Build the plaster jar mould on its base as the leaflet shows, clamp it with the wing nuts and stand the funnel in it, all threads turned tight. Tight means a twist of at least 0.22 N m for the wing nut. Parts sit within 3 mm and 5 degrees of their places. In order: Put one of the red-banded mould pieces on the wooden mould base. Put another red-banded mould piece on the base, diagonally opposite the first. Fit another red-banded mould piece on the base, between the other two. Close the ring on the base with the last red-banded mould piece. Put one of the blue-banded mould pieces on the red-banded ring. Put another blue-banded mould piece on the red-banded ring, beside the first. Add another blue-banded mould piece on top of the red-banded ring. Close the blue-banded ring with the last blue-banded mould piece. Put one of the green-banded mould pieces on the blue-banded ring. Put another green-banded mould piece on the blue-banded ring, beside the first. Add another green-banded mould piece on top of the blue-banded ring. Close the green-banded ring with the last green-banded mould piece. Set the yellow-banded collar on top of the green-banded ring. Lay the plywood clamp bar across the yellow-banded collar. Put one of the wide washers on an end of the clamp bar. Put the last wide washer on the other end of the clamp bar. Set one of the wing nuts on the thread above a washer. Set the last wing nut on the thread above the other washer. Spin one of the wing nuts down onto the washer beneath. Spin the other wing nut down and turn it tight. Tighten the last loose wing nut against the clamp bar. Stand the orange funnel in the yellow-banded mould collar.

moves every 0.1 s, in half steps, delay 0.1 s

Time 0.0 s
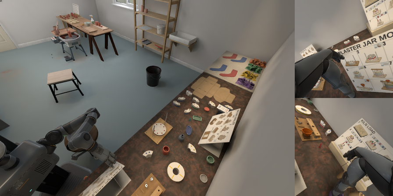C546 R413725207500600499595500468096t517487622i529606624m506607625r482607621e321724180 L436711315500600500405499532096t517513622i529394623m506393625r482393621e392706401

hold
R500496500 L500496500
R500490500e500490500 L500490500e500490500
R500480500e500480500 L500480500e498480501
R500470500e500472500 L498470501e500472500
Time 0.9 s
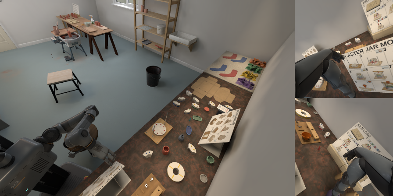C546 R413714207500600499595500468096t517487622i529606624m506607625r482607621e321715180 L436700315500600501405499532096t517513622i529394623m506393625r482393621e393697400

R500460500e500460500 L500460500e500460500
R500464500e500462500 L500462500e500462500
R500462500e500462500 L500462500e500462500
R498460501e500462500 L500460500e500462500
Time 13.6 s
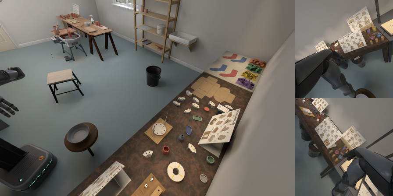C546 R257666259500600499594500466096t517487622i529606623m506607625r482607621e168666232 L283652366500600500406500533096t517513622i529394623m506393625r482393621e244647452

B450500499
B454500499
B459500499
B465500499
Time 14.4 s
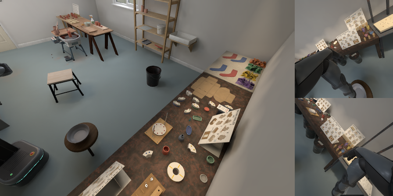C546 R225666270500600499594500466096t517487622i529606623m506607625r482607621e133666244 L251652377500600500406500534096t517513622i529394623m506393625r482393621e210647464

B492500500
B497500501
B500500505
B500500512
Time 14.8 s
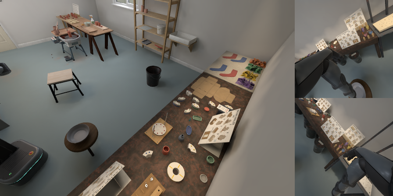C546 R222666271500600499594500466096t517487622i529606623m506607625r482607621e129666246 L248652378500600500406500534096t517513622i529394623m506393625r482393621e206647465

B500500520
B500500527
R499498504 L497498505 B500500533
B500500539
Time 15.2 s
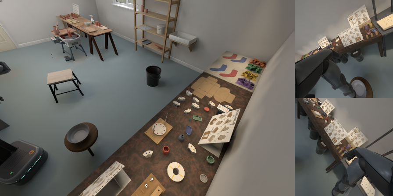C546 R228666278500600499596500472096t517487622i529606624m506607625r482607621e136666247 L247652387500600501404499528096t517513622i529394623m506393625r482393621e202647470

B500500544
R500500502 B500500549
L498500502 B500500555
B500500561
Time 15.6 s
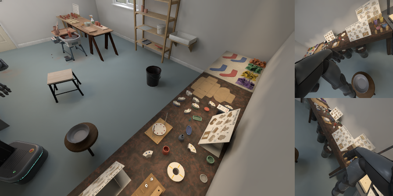C546 R241666296500600499599500485096t517487622i529606623m506607625r482607621e152666251 L244653406499600501401499514096t517513622i529394623m506393625r482393621e188647481

B500500565
R500498502 L500500502 B500500569
B500500573
R500500502 B500500577
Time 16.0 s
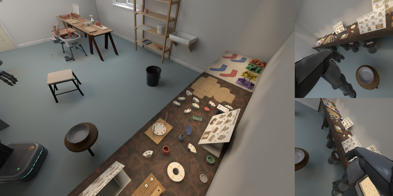C546 R254666324500600499600500506096t517487622i529606623m506607625r482607621e176665262 L235653433499600500400499494096t517513622i529394623m506393625r482393621e166647494

B501500579
B501500581
B500500583
B500500584
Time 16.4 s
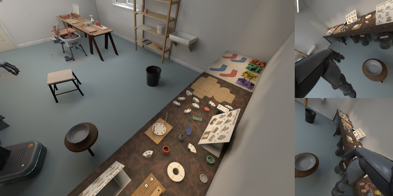C546 R263666360500600499596500529096t517487622i529606623m506607625r482607621e201665281 L218653461499600500405499470096t517513622i529394623m506393625r482393621e136647504

B500500585
B500500584
B500500584
B500500582
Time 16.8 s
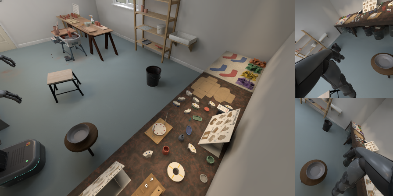C546 R261666399501600500585500553096t517487622i529606623m506607625r482607621e222665307 L193653485499600500415499447096t517513622i529394623m506393625r482393621e102647506

B500500580
B500500577
B500500574
B500500570
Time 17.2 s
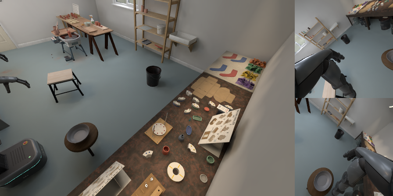C546 R251666435501600500570500572096t517487622i529606623m506607625r482607621e235665336 L164653502499600500431499428096t517513622i529394623m506393625r482393621e071647500

B500500566
B500500562
R500500497 B500500557
B500500551
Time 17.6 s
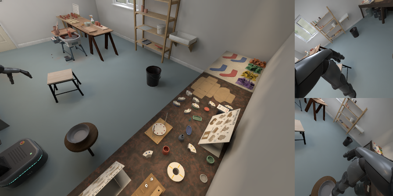C546 R236666461501600500554500584096t517487622i529606623m506607625r482607621e241665362 L138653510499600500446499416096t517513622i529394623m506393625r482393621e046647489

B500500545
B500500539
R504500498 B500500533
L502500499 B500500527
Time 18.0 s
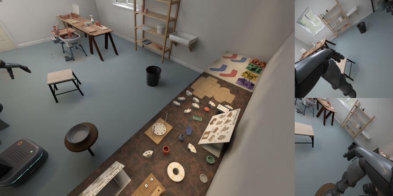C546 R224666477501600500543500590096t517487622i529606623m506607625r482607621e241666380 L119653512500600500458499409096t517513622i529394623m506393625r482393621e030647479

B500500520
L504498498 B500500513
R501500497
B503500501
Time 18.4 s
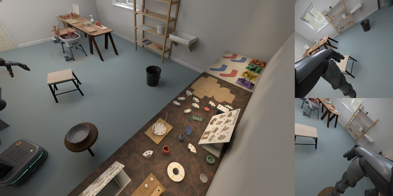C546 R218666483501600500538500593096t517487622i529606623m506607625r482607621e241666389 L112652512500600500463500407096t517513622i529394623m506393625r482393621e024647473

B509500499
B516500498
B524500497
B531500496
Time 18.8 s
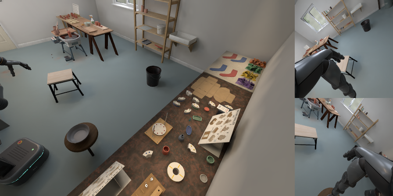C546 R220666486501600500538499593096t517487622i529606623m506607625r482607621e242666392 L114652516500600500463500407096t517513622i529394623m506393625r482393621e026647477

B538500496
B544500495
B550500495
B555500494
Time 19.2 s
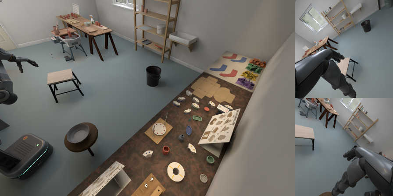C546 R228666501501600500539499592096t517487622i529606624m506607625r482607621e248666405 L123652532500600500462500408096t517513622i529394623m506393625r482393621e033647493

L502502504 B560500493
B563500493
B566499493
B568499493
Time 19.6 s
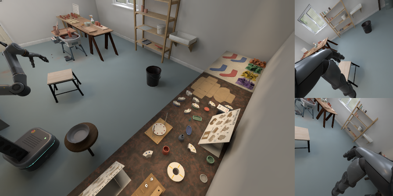C546 R241666524501600500541500591096t517487622i529606623m506607625r482607621e259666427 L136652557499600500460500408096t517513622i529394623m506393625r482393621e045647518

B569499493
B568500495
B567500494
B566500494
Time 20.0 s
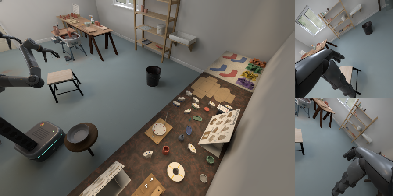C546 R256666550501600500542500591096t517487622i529606623m506607625r482607621e272666452 L152653585499600500458499409096t517513622i529394623m506393625r482393621e060647547

B564499493
B560499493
B556500495
B551500497
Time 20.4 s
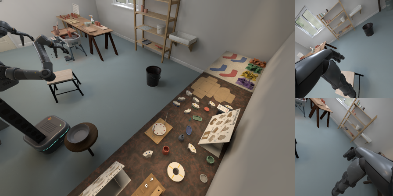C546 R269666570501600500544500590096t517487622i529606623m506607625r482607621e284666474 L165653607499600499456499410096t517513622i529394623m506393625r482393621e074647574

B545500496
B539500495
B533500497
R500498496 B525500497
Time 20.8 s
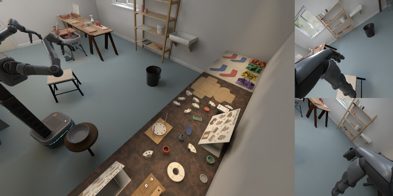C546 R280667588501600500545500589096t517487622i529606623m506607625r482607621e293666491 L177653627499600499455499411096t517513622i529394623m506393625r482393621e084647593

B518500498
B510500499
hold
B502500498
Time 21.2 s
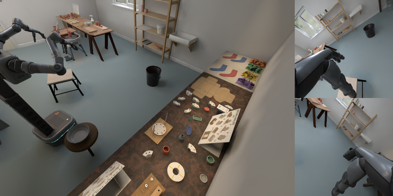C546 R284667594500600500546500589096t517487622i529606623m506607625r482607621e297666498 L181653633499600499455499411096t517513622i529394623m506393625r482393621e089647602

B506500495
B509500492
B513500489
B516500486
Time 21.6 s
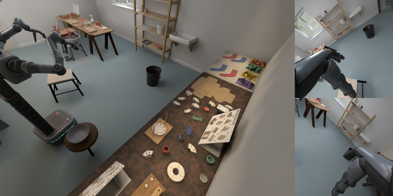C546 R286666593501600500547500588096t517487622i529606623m506607625r482607621e298666498 L184652634500600500453500412096t517513622i529394623m506393625r482393621e091647604

B520500483
B523499480
R502500499 B526499477
L504502502 B529499476
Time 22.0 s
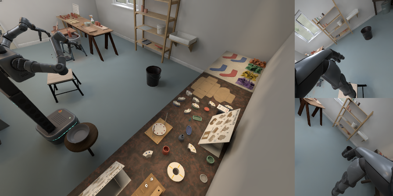C546 R296666595501600500552500585096t517487622i529606623m506607625r482607621e302666499 L196652641500600500448500414096t517513622i529394623m506393625r482393621e101647616

B533499475
B536499471
B539499468
B541499466
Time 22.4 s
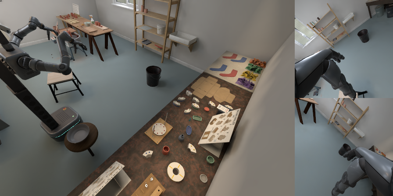C546 R311666596501600500559500581096t517487622i529606623m506607625r482607621e309666500 L216653651500600500441500419096t517513622i529394623m506393625r482393621e118647633

B544498463
R502500499 B547498460
L504500499 B550498459
B552498459
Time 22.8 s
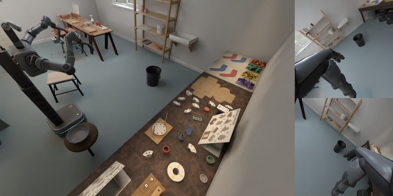C546 R332666596501600500568500573096t517487622i529606623m506607625r482607621e318666500 L244653661499600500432500426096t517513622i529394623m506393625r482393621e144647654

B555498456
B557497453
B559497451
B560497450
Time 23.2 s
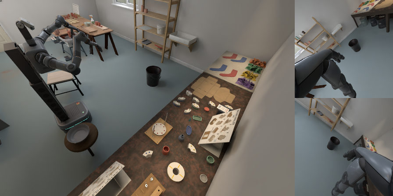C546 R354666593501600500577500564096t517487622i529606623m506607625r482607621e330666500 L274653669500600500424500435096t517513622i529394623m506393625r482393621e179647677

B562497450
R501500498 B564496447
B566496446
B568496446
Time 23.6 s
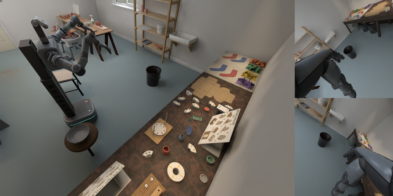C546 R385666584501600500587500549096t517487622i529606623m506607625r482607621e343666497 L321653673499600500413500450096t517513622i529394623m506393625r482393621e222648696

B569496446
B570496443
B570496443
B571496442
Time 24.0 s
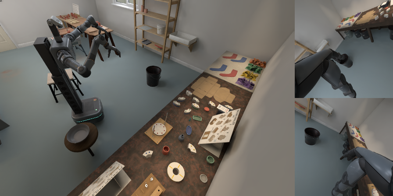C546 R414666570500600499594500533096t517487622i529606623m506607625r482607621e357666492 L366653669499600500406499466096t517513622i529394623m506393625r482393621e273648709

B572496441
B572495440
B572495440
B573495442
